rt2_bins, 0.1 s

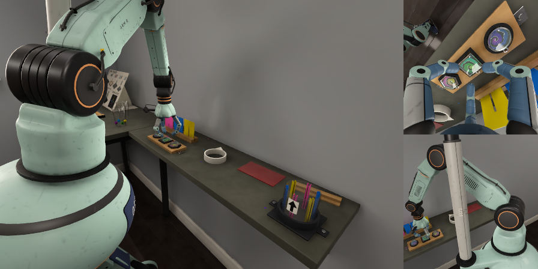R 226 464 51, 1 1 -100, 79 62 1, 47, tips 0 -32 138, 28 16 139, -28 16 139. Base. Camera 98 -463 410, 29 88 -36, 95 -31 1

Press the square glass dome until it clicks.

0 127 126 140 128 128 128 148 128 128 128 128 128 128 128 128 128 128 128 128
